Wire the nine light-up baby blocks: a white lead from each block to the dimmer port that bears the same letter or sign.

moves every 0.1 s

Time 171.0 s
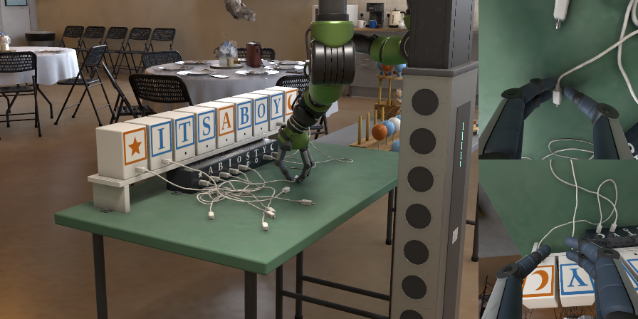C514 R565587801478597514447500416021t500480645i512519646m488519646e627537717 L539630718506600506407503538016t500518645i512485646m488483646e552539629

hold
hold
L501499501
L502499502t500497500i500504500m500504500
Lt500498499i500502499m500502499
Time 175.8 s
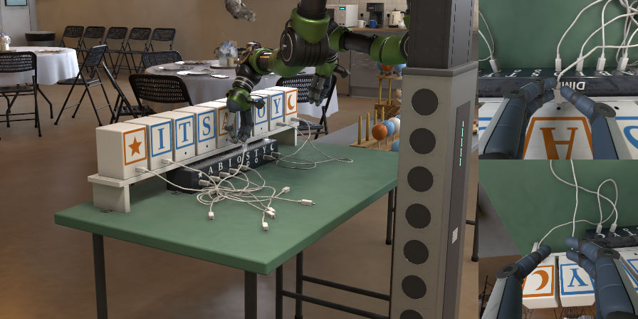C514 R565587801478597514447500416021t500480645i512519646m488519646e627537716 L498606741496600503437500422005t500512643i512490645m488488646e540534672

L495498503
L495499503
L495499503
L494499503
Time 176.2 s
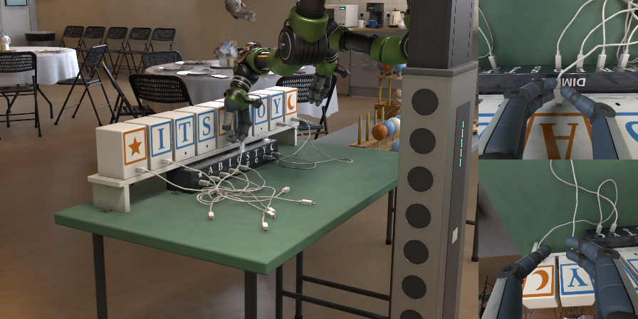C514 R565587801478597514447500416021t500480645i512519646m488519646e627537716 L497606742497600503437500422005t500511643i512490645m488488646e539533674

L493498504
L493499504
L492499505
L491499506
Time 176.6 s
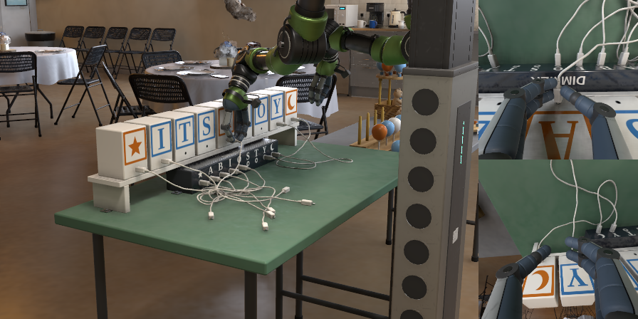C514 R565587801478597514447500416021t500480645i512519646m488519646e627537717 L496606742497600502437500422005t500511643i512490645m488488646e538532676

L489498507
L489499508
L488498509
L489499508
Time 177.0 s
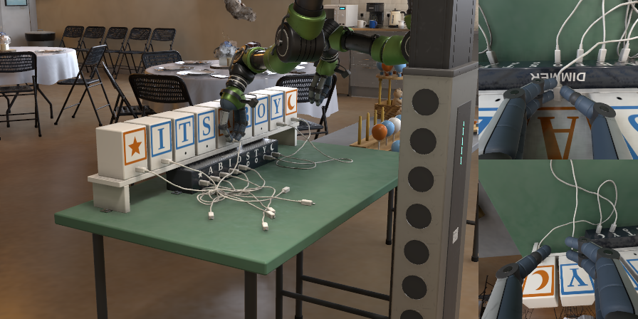C514 R565586801478597514447500416021t500480645i512519646m488519646e627537717 L494606743498600502437500422005t500511643i512490645m488487647e537531677

L499500500500500500500
L500499500501500501500
hold
hold
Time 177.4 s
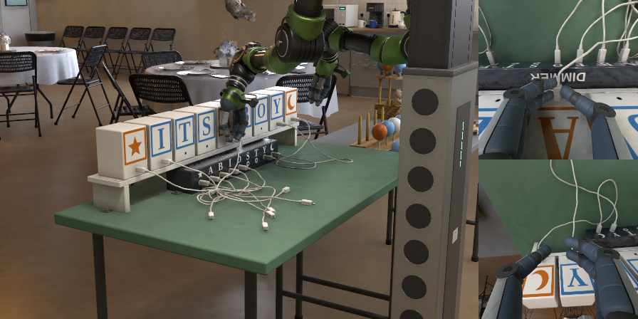C514 R564587801478597514447500415021t500480645i512519646m488519646e627537717 L494606743498600502437500423005t500511643i512490645m488487647e537532677

hold
hold
L500499500502499502500
L501499500
